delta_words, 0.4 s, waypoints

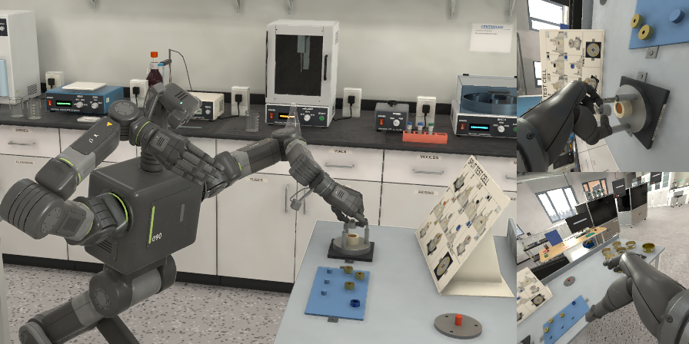R -101 446 1504, 79 58 21, 34 -13 -93, 96, tips 15 -12 123, 21 106 124, 4 106 125, -13 107 122, -28 104 102. L 285 735 1906, 38 80 46, -77 0 64, 9, tips 18 -30 106, 18 -63 108, 7 -44 65, -10 -42 58, -22 -41 52. Base. Camera 819, 0 29 96, 100 -1 0

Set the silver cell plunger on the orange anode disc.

R right 0 L down 28 tipaway 0 close 9t500499499i501505498m500500500r500500500l500500500
